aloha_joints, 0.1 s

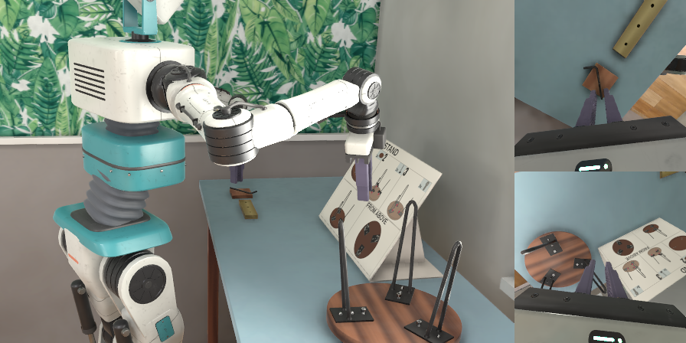R joints 105 113 -91 112 -82 84 -122, 325 -522 261, 33 15 -93, 79 49 36, 24. L joints 77 33 -96 72 84 -74 144, 544 218 54, -1 0 -100, -97 -22 1, 18. Torso joints 395. Base. Camera -637 -1308 666, 61 74 -29, 77 -63 3
[1.345, 0.572, -1.680, 1.258, 1.461, -1.296, 2.507, 0.14, 1.825, 1.981, -1.593, 1.954, -1.425, 1.469, -2.130, 0.19, 0.395, 0.000, 0.000, 0.000]

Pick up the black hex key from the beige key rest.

[1.333, 0.570, -1.683, 1.255, 1.451, -1.279, 2.508, 0.14, 1.861, 1.968, -1.566, 1.975, -1.357, 1.509, -2.166, 0.19, 0.395, 0.000, 0.000, 0.000]
